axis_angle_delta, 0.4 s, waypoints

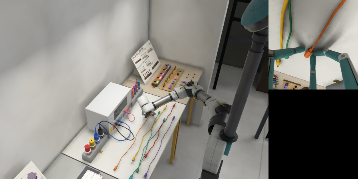R 616 -449 864, 4 -50 -86, 100 -5 8, 17, tips 0 -31 200, 6 4 200, -6 2 199. Base. Camera -10 978 2341, 37 -69 -62, -88 -47 0

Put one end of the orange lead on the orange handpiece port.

position: 0.1 0.0 -0.5; rotation: 0.35 -0.94 -0.02 0.5; gripper: 0.0; thumb: 0.0 0.5 0.0; index: -0.4 -0.2 0.0; middle: 0.4 -0.1 0.0
base: 0.0 0.0 0.0
